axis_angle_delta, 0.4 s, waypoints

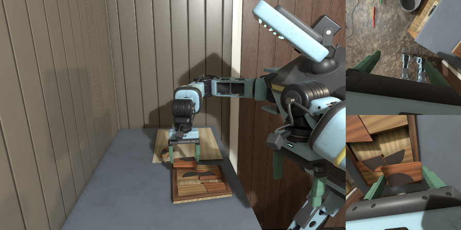R 486 -248 82, -1 0 -100, 96 -26 -1, 89. L 374 217 204, 0 0 -100, 0 -100 0, 110. Base. Camera 784 650 545, -26 -92 -28, -96 29 -4

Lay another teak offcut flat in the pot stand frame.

right position: 1.0 7.6 -1.1; rotation: 0.04 -0.05 1.00 4.6; gripper: 8.0
left position: 0.0 0.0 0.0
base: 0.0 0.0 0.0
